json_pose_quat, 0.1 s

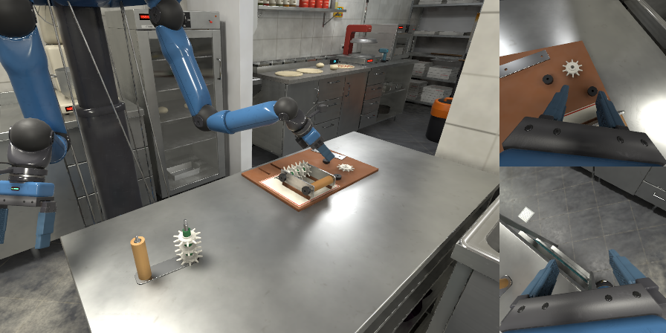R 397 -361 97, 35 -40 -85, -75 -66 0, 94. L 589 485 105, 37 59 -72, 83 -56 -3, 52. Base. Camera 1068 -338 509, -65 62 -45, 69 72 1
{"right": {"position": [0.397, -0.361, 0.097], "rotation": [0.114, 0.875, -0.398, 0.251], "gripper": 0.094}, "left": {"position": [0.589, 0.485, 0.105], "rotation": [0.187, -0.821, -0.432, -0.324], "gripper": 0.052}, "base": [0.000, 0.000, 0.000]}

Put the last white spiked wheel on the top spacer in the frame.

{"left": {"position": [0.603, 0.537, 0.090], "rotation": [0.211, -0.789, -0.472, -0.333]}}
